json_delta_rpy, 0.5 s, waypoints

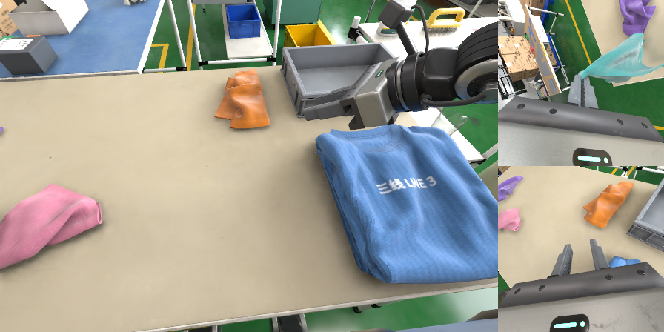R 421 -156 190, 53 57 -63, 73 -69 -1, 34. L 259 644 464, 45 59 -67, -53 -43 -73, 4. Base. Head -6 53. Camera 114 -7 441, 60 -6 -79, -10 -100 0

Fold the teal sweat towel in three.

{"right": {"position": {"x": 0.3, "y": 0.0, "z": -0.4}}, "left": {"position": {"x": 5.0, "y": -10.5, "z": 10.0}, "rotation": {"roll": 3.7, "pitch": 0.4, "yaw": -1.4}, "grip": 0.06}, "base": {"forward": 0.1, "left": 0.0, "turn_left": 0.0}, "head": {"pan": -0.1, "tilt": -0.1}}
